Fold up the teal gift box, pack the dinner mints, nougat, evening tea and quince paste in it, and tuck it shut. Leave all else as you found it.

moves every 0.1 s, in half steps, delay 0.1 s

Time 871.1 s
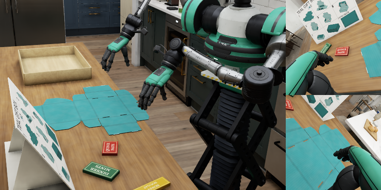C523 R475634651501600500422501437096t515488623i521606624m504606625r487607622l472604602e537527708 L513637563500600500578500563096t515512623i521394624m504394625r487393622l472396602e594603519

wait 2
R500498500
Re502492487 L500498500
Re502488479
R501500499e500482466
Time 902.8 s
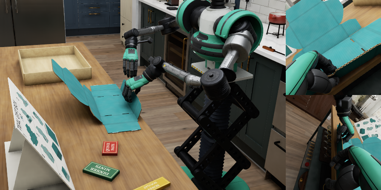C523 R493657691500599486504486401030t515524625i521569626m504570625r488570622l472572609e540614787 L489668639483598512597514521000t516460624i523447625m504446625r489448618l473448609e571622568

Lt500501500i500499500m500499500r500499500l500499500
Lt500501499i500498499m500498499r500498500l500498500
L501500499t500501499i500498499m500497499r500497500l500497500
Lt500501499i501497500m500497500r500497500l500497500
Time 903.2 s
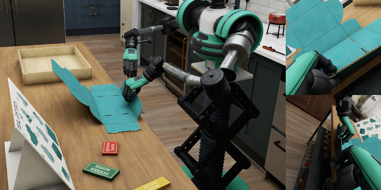C523 R493657691500599486504486401030t515524625i521569626m504570625r488570622l472572609e540614787 L489668640484598513597514521003t516463624i522445625m504445625r489447618l473447609e572622568

Lt499506500i500493500m500493500r500492502l500492500
Li499493501m500494501r499492502
Lr499495502l499493500
Lt500502501r499498501l499495500
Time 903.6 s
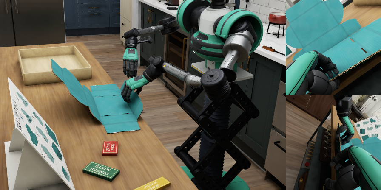C523 R493657691500599486504486401030t515524625i521569626m504570625r488570622l472572609e540614787 L489668639484598513597514521015t515468624i522438625m504438625r488439620l474439609e572622568

L500494500499502501500i499500500r500499501
L500486500499504504500
L499482501500506506500
L499480499499506504500
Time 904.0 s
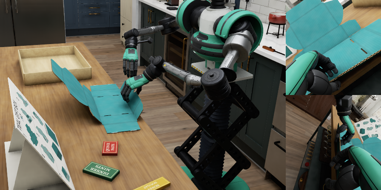C523 R493657691500599486504486401030t515524625i521569626m504570625r488570622l472572609e540614787 L489667639482598512597515519017t515470625i521437626m504437625r488437621l473435609e572622567

L499484499500504503500
L500492500
L500498500500502500500
hold
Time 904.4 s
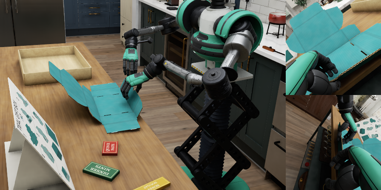C523 R493657691500599486504486401030t515524625i521569626m504570625r488570622l472572609e540614787 L489664639481597513597517516017t515470625i521437626m504437625r488437621l473435609e572620566

Lt500494500i500506500m500505500r500504500l500504500
hold
Lt500494500i500506500m500506500r500504500l500504500
Lt500494500i500506500m500506500r500504500l500504500
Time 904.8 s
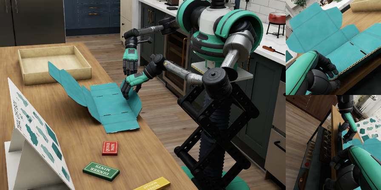C523 R493657691500599486504486401030t515524625i521569626m504570625r488570622l472572609e540614787 L489664639481597513597517515009t515466625i521442626m504441626r488440621l473438609e572620566

Lt500494500i500506500m500506500r500504500l500504500
Li500505499m500505499r500505500l500504500
L500504500t501486495i499508497m500503498r500508500l500508500
L500510500t503474487i499514493m501506496
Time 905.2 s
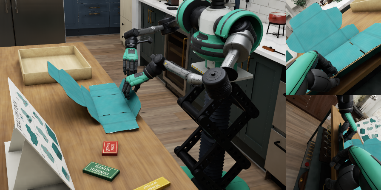C523 R493657691500599486504486401030t515524625i521569626m504570625r488570622l472572609e540614787 L489664639481597513597517516001t515462626i521446627m504446626r488445621l473443609e572620566

L500516500t505466481i498519490m501508495e499500501
L500520500t504467482r501505497
L500514500t504467483i497520491m500509496r501506497l500501500
L500508500i496519491r501505498
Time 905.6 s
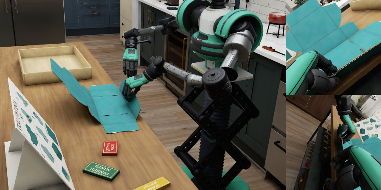C523 R493657691500599486504486401030t515524625i521569626m504570625r488570622l472572609e540614787 L489667639480597513597518515000t516460624i523447625m504448624r488450621l473449609e573621566

R500500500 Lm501508496r501504498
hold
hold
R500512500
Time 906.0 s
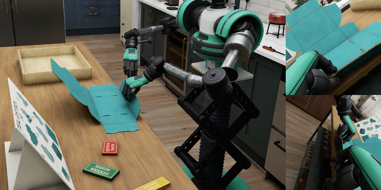C523 R493657691500599486504486401030t515524625i521569626m504570625r488570622l472572609e540614787 L489667639480597513597518515000t516460624i523447625m505448625r488450621l473450609e573621566

R501524501497502500500
R497538500496502499500
R490544498496502499500
R470538493
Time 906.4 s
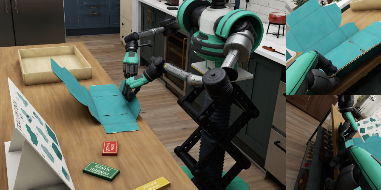C523 R493665690501599484503484401030t515524625i521569626m504570625r488570622l472572609e542617786 L489667639480597513597518515000t516460624i523447625m505448625r488450621l473450609e573621566

R455526485499500501500
R446516480499498501500
R442510481500498500500
R441498477
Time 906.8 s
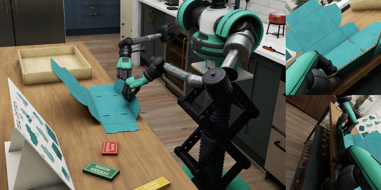C523 R484669687500598483504483402030t515524625i521569626m504570625r488569622l473572609e538624780 L489667639480597513597518516000t516460624i523447626m505448625r488450621l473450609e573621566

R444492474
R451488464r500501500
R461486454
R474484447
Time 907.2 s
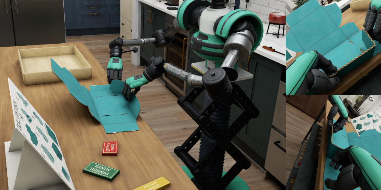C523 R472666679501598483504483402029t515524625i521569626m504569625r488570622l473572609e528630767 L489667639480597513597518516000t516460624i523447626m505448625r488450621l473450609e573621566

R486486443
R502490442
R516494442
R530496451 Lt503467483i496520490m500507497r501505498
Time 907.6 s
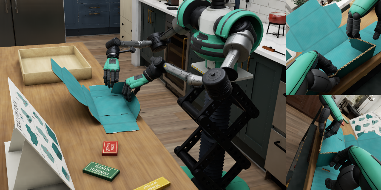C523 R472664667501599483504483402029t515524625i521568625m504570625r488570622l473572609e523633759 L489667639480597513597518515000t516460624i523447626m505448625r488450621l473450609e573621566

R537498461
R537500475
R528500486i500502500
R514502494
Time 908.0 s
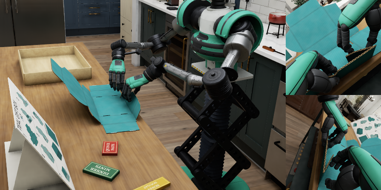C523 R479664661500599483504483402029t515524625i521568625m504570625r488570622l473572609e524634758 L489667639480597513597518515000t516460624i523447625m504448625r488450621l473450609e573621566

R504502499
hold
R496498501
R477488503
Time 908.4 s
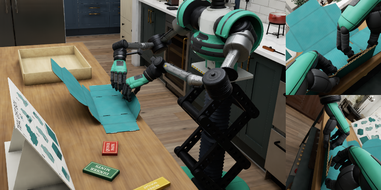C523 R480664661500599483504483402030t515524625i521569625m504570625r488570622l473572609e525635759 L489667639480597513597518515000t516460624i523447625m504448625r488450621l473450609e573621566

R459478507500502500500
R448464515501506499500
R445450521503510500500
R450438526503516500500
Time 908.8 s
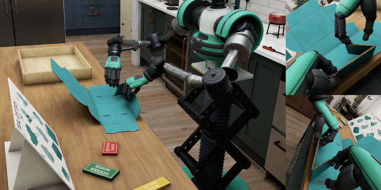C523 R470656664500599484500484401030t515524625i521570625m504570625r488570622l473572609e520631757 L489667639480597513597518515000t516460624i523447625m504448625r488450621l473450609e573621566

R456440535501518501500t500503500i500497500m500497500r500497500l500497500
R447460543499518504500t500504499i500498500m500499500
R436484546493516507500t501512497i500494499m500497499
R429498550486516508500t500502500i500499500m500499500
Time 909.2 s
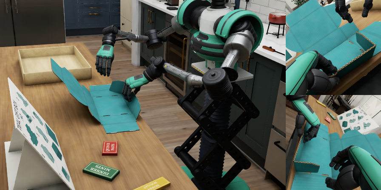C523 R458647672495598482487482403022t515530623i521567625m504568625r488567622l473569609e518627760 L489667639480597513597518515000t516460624i523447625m504448625r488450621l473450609e573621566

R429504550486514508500t501506499i500496499m500498500
R439504543489512508500t500495501i500501500
R453502532491510506500
R473502518496506504500i500502501
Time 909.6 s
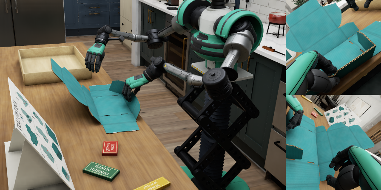C523 R445648681488596474480472406021t515530624i521566625m504566625r488567622l473569609e520628761 L489667639480597513597518515000t516460624i523447625m504448625r488450621l473450609e573621566

hold
Rm500501500
R499500499
R496502501500502500500 Li497521490r500506497
R484506507497504503500
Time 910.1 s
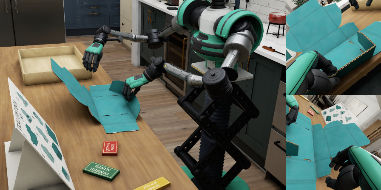C523 R443648682487595473479471407024t515528624i521567626m504567625r488567622l473569609e520628761 L489667639480597513597518515000t516460624i522447625m504448625r488450621l473450609e573621566

R467512512493506504500
R450524515489510508500
R438540514484512513500
R439558498480508517500
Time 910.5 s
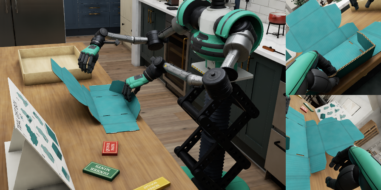C523 R433653684479592467475462411024t515528624i521567626m504567625r488567622l473569609e520631758 L489667639480597513597518515000t515460624i520447626m504448625r487450621l473450609e573621566

R449568480480506520500 Li499520490r502507497
R469566466486506520500
R490556462490504518500
R514538463494504514500
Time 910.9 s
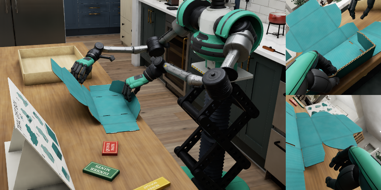C523 R426666678466584457478448417024t515528624i521567626m504567625r488567622l473569609e522638748 L489667639480597513597518515000t516460624i522448626m504448625r488450621l473450609e573621566

R536524471500504508500
R551510484504498504500
R562506495507492499500e529502541
R567508494514488494500
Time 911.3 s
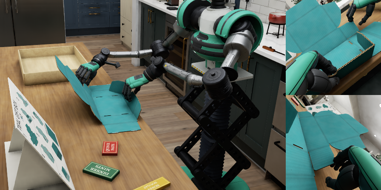C523 R435668675463583458480449417024t515528624i520568626m504567625r488567622l473569609e529641753 L489667639480597513597518515000t516460624i522448625m504448625r488451621l473450609e573621566

R557496489521486493500i502498499
R545484481526484489500
R536480473526484486500i501500500
R527480462526484483500
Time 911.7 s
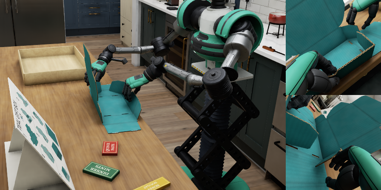C523 R445666672471590468486462408023t515528624i521565625m504567625r488567622l473569609e529638758 L489667639480597513597518515000t516460624i522448625m504448625r488451621l473450609e573621566

R520484452524484482500 Lt503467483m500505498
R512490444521488482500
R505498439517492483500i500501500
R496508439511496489500i499501500
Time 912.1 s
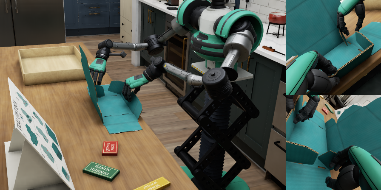C523 R450664662486597481491480402023t515528624i522565625m504566625r488567622l473569609e519634751 L489667639480597513597518515000t516460624i522447626m504448625r488451621l473450609e572621566

R488514445509498494500m500501501
R485514459506500497500
R486512474503500500500
R492508489
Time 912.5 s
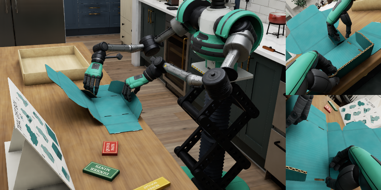C523 R448667652491599487492486401024t515528624i521566625m504567626r488566621l473569609e513632737 L489667639480597513597518515000t516460624i522447626m504448625r488451621l473450609e572621566

hold
R499500499r499502500
R500498500t500496500i500503500m500503499r499506500l500504500
R506490509t500492500i500508500m500508499r500508500l500508500
